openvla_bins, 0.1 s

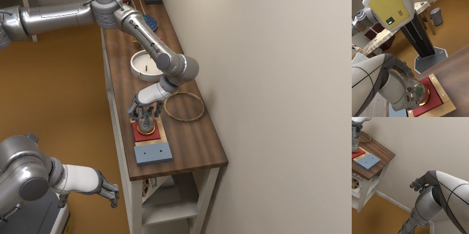R -217 199 874, -8 67 73, 98 -8 19, 104, tips 9 -10 133, 25 112 135, 7 113 135, -11 113 131. L -101 -8 1228, -8 68 73, 96 -15 25, 52, tips 13 -18 134, 26 -85 136, 7 -88 136, -11 -44 71. Camera 995, 8 -68 -73

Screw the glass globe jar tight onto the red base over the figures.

128 128 128 128 128 128 255 128 128 128 128 128 128 128 128 128 128 128 128 128 128 128 128 133 133 87 128 126 127 128 129 128 128 129 128 128 128 128
